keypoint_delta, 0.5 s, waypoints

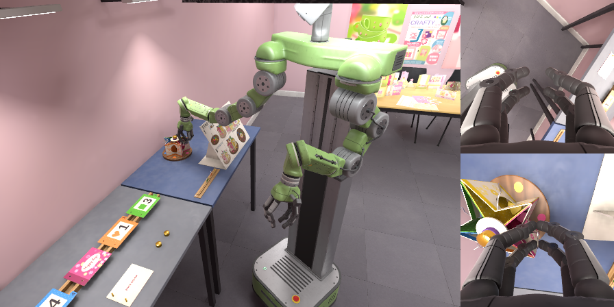R -324 841 1530, -13 99 5, 92 14 -37, 0, tips 18 -7 146, 18 6 146, -18 8 146, -18 -7 147. L 131 705 681, -25 94 -22, -95 -28 -15, 24, tips 19 20 147, 18 -20 146, -18 -20 146, -18 20 146. Base. Camera 952, -2 53 85, 100 4 0

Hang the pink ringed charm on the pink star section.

R501499500495500502503501498t500497501i500504501m500503500r500496500 L500500500496499499505501501t500500500i500500500m500500500r500500500
